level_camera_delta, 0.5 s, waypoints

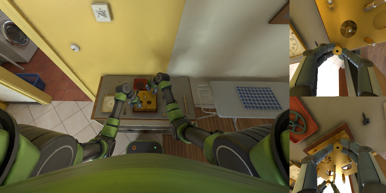R 60 834 476, 1 100 -1, 89 -1 -45, 16, tips 0 -19 145, 12 15 147, -12 14 146. L -75 833 339, -1 100 1, 93 1 -37, 16, tips 0 18 145, 12 -15 146, -12 -16 146. Base. Head 0 63. Camera 953, 0 89 45, 100 0 0

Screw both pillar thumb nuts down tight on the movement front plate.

R499499499500455501509t500496500i500504500m500504500 L500499500499455499509t500505500i500496500m500496500 B500500500
